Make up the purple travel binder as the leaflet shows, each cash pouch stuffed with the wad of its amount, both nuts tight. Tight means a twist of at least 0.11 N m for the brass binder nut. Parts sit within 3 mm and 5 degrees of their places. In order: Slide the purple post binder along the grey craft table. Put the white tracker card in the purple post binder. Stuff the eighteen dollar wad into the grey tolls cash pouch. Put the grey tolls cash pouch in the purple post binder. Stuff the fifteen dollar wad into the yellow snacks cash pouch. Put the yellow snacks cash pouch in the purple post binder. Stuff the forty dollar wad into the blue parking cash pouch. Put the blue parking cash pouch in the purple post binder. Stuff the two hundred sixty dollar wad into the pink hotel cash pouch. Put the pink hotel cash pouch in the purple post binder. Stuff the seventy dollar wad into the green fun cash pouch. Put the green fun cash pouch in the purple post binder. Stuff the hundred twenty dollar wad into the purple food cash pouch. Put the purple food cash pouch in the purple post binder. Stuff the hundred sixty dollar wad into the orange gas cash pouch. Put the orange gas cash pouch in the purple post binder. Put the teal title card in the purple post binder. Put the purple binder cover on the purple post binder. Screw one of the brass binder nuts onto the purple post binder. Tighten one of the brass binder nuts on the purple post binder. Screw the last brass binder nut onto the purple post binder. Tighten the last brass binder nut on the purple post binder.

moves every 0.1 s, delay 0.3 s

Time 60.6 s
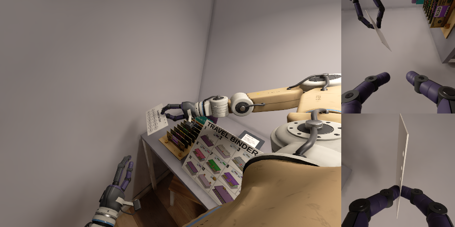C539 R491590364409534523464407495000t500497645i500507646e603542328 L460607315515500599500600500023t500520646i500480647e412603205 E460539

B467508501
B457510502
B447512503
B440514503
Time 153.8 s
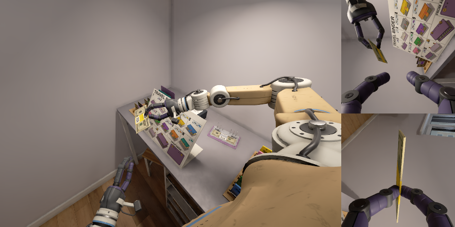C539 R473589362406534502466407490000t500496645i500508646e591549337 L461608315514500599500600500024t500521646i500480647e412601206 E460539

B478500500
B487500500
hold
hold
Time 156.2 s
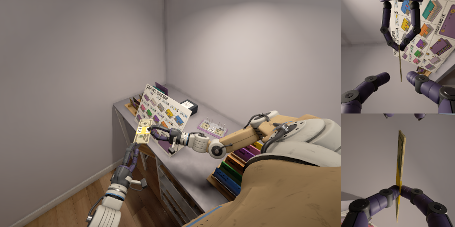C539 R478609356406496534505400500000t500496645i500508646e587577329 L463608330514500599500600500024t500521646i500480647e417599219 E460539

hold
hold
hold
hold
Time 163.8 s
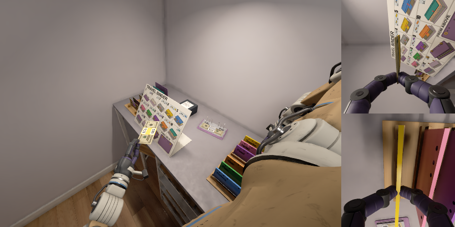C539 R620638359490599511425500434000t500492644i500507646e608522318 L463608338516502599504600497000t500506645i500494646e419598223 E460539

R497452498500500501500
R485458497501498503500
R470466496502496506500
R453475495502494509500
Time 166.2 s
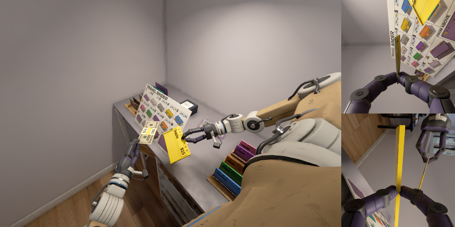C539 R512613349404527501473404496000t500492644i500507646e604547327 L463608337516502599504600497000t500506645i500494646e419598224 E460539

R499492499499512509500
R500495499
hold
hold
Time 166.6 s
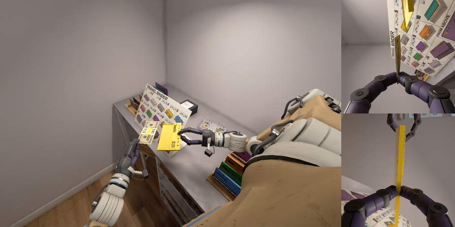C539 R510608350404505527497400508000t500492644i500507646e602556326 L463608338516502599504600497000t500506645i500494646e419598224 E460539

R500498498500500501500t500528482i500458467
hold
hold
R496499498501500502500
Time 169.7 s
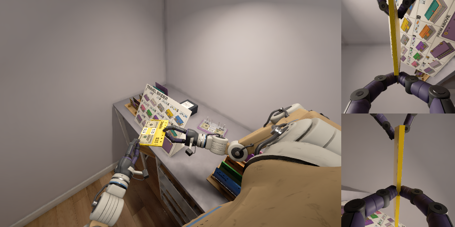C539 R493607353404498529504400506000t500492644i500507646e596567327 L463608338516502599504600497000t500507645i500494646e419598224 E460539

Lt500508500i500492500
Lt500505500i500495500
hold
L502498498499500500500t500500501
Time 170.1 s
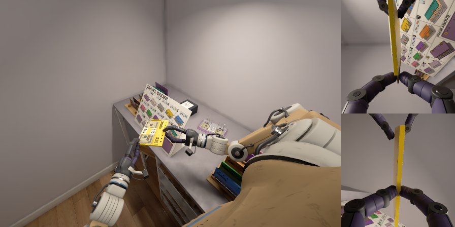C539 R493607353404498529504400506000t500492644i500507646e596567327 L463608338516502599504600497007t500512645i500489646e419598224 E460539

L507498496498499500500
L510498495497499499500e504500504
L512498494497499499500e504500504
L510498495497500499500
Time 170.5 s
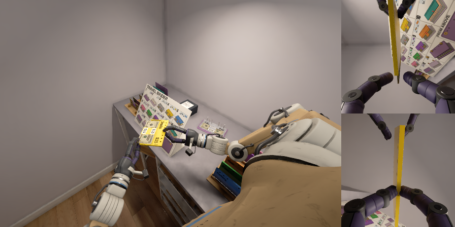C539 R493607353404498529504400506000t500492644i500507646e596567327 L464608338516503599504600496014t500516646i500485646e420598224 E460539

L505498496
L501498498500500500500
hold
hold
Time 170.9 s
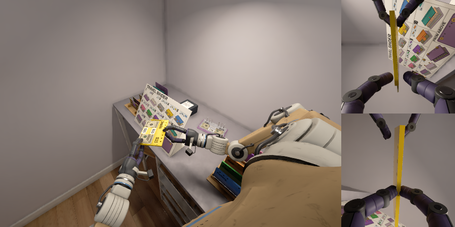C539 R493607353404498529504400506000t500492644i500507646e596567327 L468608336515507599506600492014t500516646i500485646e421598224 E460539

Lt500494500i500504501
hold
Lt500494500i500505500
Lt500494500i500506500
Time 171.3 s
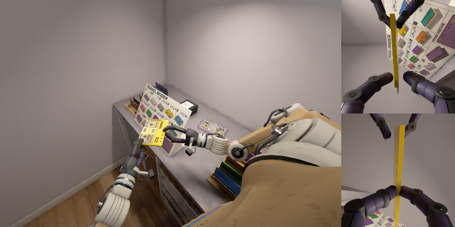C539 R493607353404498529504400506000t500492644i500507646e596567327 L468608336515507599505600492012t500515646i500485646e421598225 E460539

Lt500495500i500506500
Li500506500
Rt500527483i500458466 Lt500491495i500514493
Lt500479487i500530480
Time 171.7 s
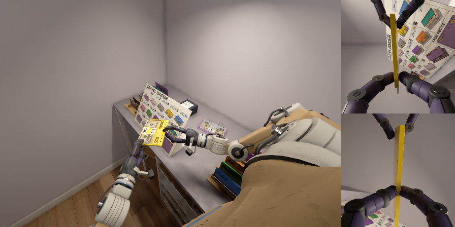C539 R493607353404498529504400506000t500492644i500507646e596567327 L468608336515507599505600492001t500508647i500490648e421598225 E460539

Lt500469478i500542465
Li500542465
Lt500470479i500543466
Rt500515493i500476486
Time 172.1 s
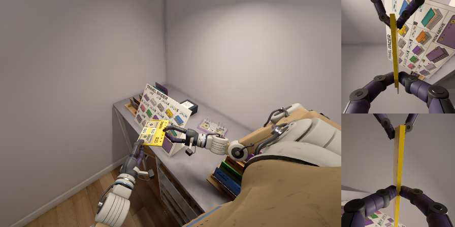C539 R492607353404498529504400506000t500492644i500507646e596567327 L468608336515507599505600492000t500505645i500493646e421598225 E460539

Rt500501500i500499500
Rt500498500i500502500
Rt500496500i500504500
Rt500490500i500510500
Rt500488500i500511500
Ri500508500
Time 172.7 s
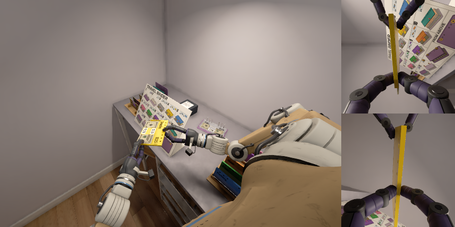C539 R493607353404498529504400506003t500490645i500510646e596567327 L468608336515507599505600492000t500505645i500493646e421598225 E460539

Rt500498501
R501498498
R504498497
R508499496 L500498498500500503500
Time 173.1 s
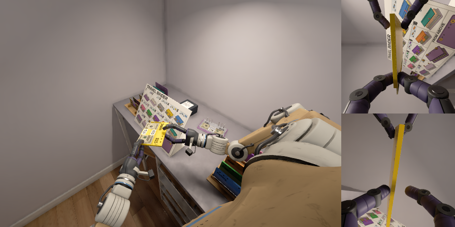C539 R493607353404498529504400506025t500478645i500519646e596567327 L468608336515507599505600492000t500505645i500493646e421598225 E460539

R513499494 L500498498501500508500
R513499494500499498500 L499498498503501518500
R506497495499497494500 L500499498505502530500
R499496496498495491500 L500499499506503540500
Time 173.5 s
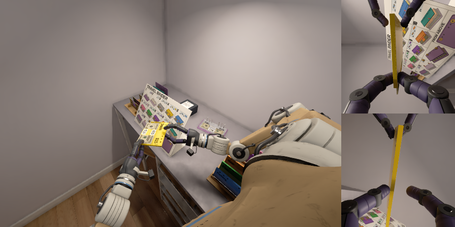C539 R495607352404498529504400506024t500479646i500520646e598565326 L468608336514508599502600492000t500505645i500493646e421597225 E460539

R496495497497494489500 L500498499507504546500e492483516
R495495497497494488500 L499498498508504549500
R493495497497494488500 L499498498508503550500
R491494496497494488500 L500498498507503550500e495481518
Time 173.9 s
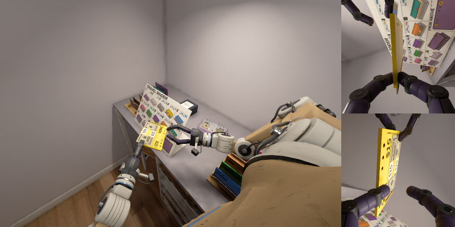C539 R497607351403508525494400508024t500480646i500520646e600557328 L468608336514507599457590500000t500505645i500493646e417593229 E460539

R489493495497494487500 L501498498507504551500
R487492494497494487500 L500499499508504550500
R484491493497493488500 L499499499508503550500
R482491493497494488500 L500498498507503549500
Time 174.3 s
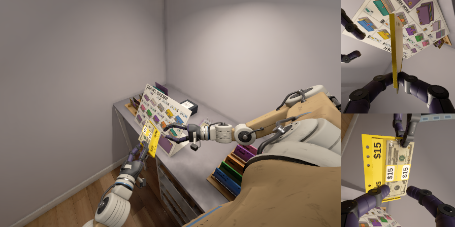C539 R494606350405525516477403512024t500480646i500520646e601549329 L468608336514507599408538511000t500505645i500493646e415585236 E460539

R481491493497494488500 L500498498507503550500e501490508
R483492493497495490500 L500498498507504549500e500498501
R487493494498496492500 L500499498507503546500e501499501
R491494495499497494500 L500498498506503536500e502499502
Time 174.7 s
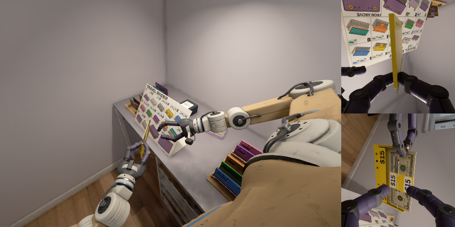C539 R487603347409541507460409513024t500480646i500520646e599549331 L468608336514507599407467516000t500505645i500493646e415579241 E460539

R494496496499498495500 L501498498504502524500
R497497497 L500498498502501513500
R499498498500499499500
hold
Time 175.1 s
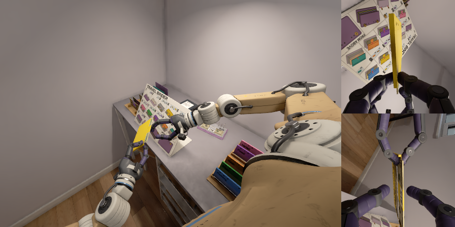C539 R482602346414551501450414513024t500480646i500520646e595551334 L468608336515507599442420514000t500505645i500493646e415578241 E460539

L500499498500500500500
hold
R498500498t500505500i500496500
R495501498501498500500
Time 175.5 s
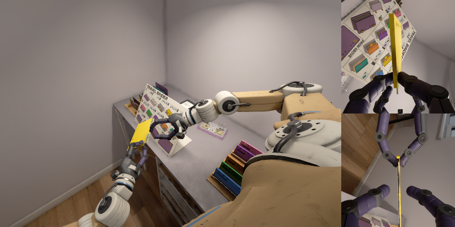C539 R482601346415552500448415513024t500480646i500520646e595551334 L468608336515508599449415514000t500505645i500493646e415578241 E460539

R491503498502497500500t500505500i500496500
R486505498503496500500t500505500i500496500 Lt500471481i500543465
R484506498503496500500t500505500i500496500
R484507498t500505500i500496500
R486506498t500505500i500496500
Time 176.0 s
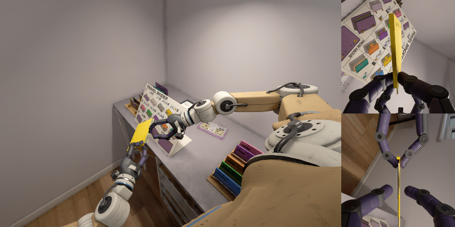C539 R479603345415552498448415510015t500485646i500516646e591554336 L468608336514508599449415514000t500505645i500493646e415578241 E460539

R489505497t500505500i500496500
R493503497t500501500i500496500
Ri500496500
R499499498i500496500
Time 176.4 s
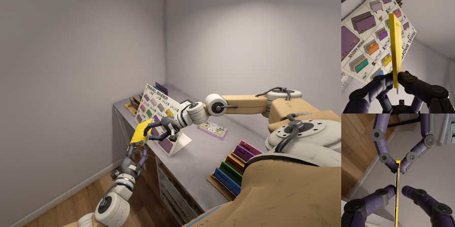C539 R473606345415552497448415507004t500491646i500512646e586559338 L468608336514508599449415514000t500505645i500493646e415578241 E460539

Ri500495500
Rt500506498i500495498
Rt500518491i500478488
Rt500528483i500464474
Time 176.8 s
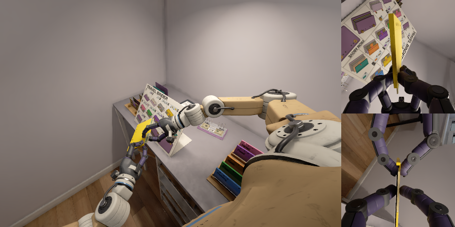C539 R471607345415552497448415507001t500491647i500508647e585560338 L468608336514508599449415514000t500505645i500493646e415578241 E460539

Rt500531478i500459466 Lt500484492i500525486
Rt500530479i500459467 L500498498t500499500i500501500
Rt500530480 Lt500502500i500498500
Lt500504500i500497500
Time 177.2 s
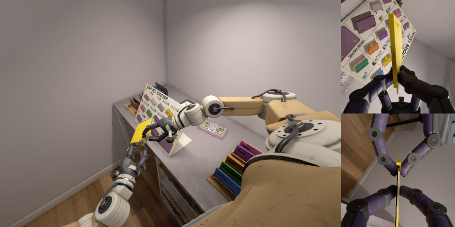C539 R471607345415552497448415507000t500494645i500507646e585560338 L468608336514508599449415514000t500505645i500493646e415578241 E460539

Lt500511499i500491499
Lt500515500i500488499
Lt500510500i500491500
Li500496500
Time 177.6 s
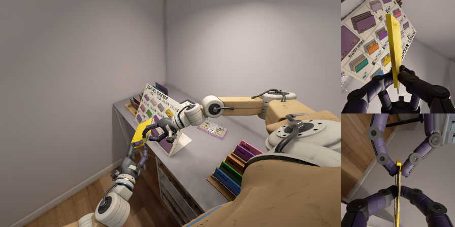C539 R471607345415552497448415507000t500494645i500507646e585560338 L468608336514507599449415514003t500509646i500489647e415578241 E460539

hold
hold
R501498501 L500498496
R502497507501500499500 L499498493
R508490511504500498500 L498498489e496506494
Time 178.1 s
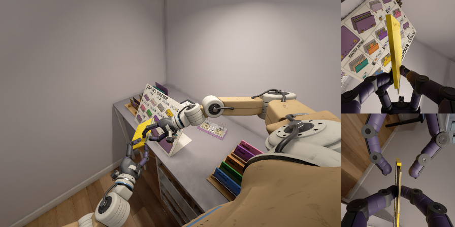C539 R471607345415552497448415507000t500494645i500507646e585560338 L468608336514507599449415514024t500521646i500480646e415578241 E460539

R515479512508501496500 L497498483e493510489
R523468513513502494500 L498497482e493510489
R531458516518502492500 L498497485
R537454521521503489500 L499498491
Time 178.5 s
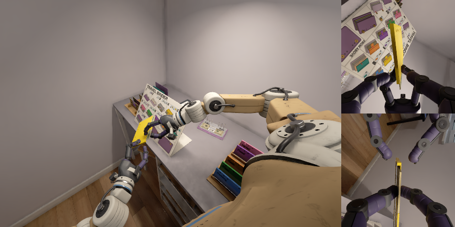C539 R475604349416555501445416502000t500494645i500507646e588556337 L468608332514508599449415514024t500521646i500480646e413580238 E460539

R540454524522503488500
R543457526522503487500i500458466
R545461528522504486500
R546468530522505485500
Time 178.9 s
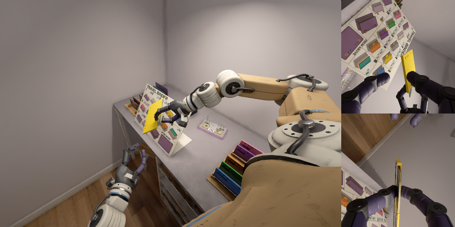C539 R489586359425563520434427483000t500494645i500507646e596544334 L467607329514508599449415514024t500521646i500480646e411581237 E460539

R549473533523505484500
R550481534522506482500 L500498497500500497500
R551490535521507481500 L499498496500500492500
R550501536520507481500 L498499495499499483500
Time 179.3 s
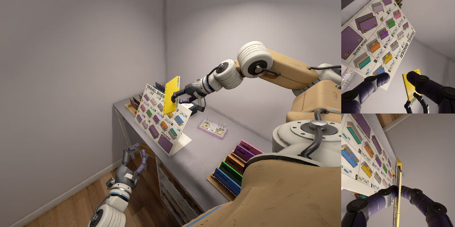C539 R509573373440566545420450467000t500494645i500507646e602537329 L467607329514507599449415514024t500521646i500480646e411581237 E460539

R549511535518507480500 L497499493497499471500
R549520534517508478500 L496499491496499461500
R545528531515508478500 L495499490496498455500e499515483
R542536528512508477500 L495500489496498452500e501516482
